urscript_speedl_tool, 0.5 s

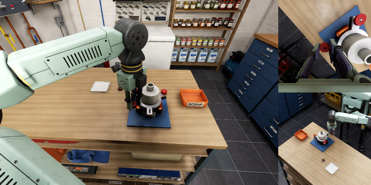R -23 341 338, 0 100 0, 62 0 79, 26. Base. Camera 474, 0 65 76, 100 0 0

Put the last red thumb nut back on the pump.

speedl(in_tool([-0.102, 0.059, -0.008, 0.00, 0.00, -1.21]), a=5)
rq_move(220)
set_base([0.000, 0.000, 0.000])
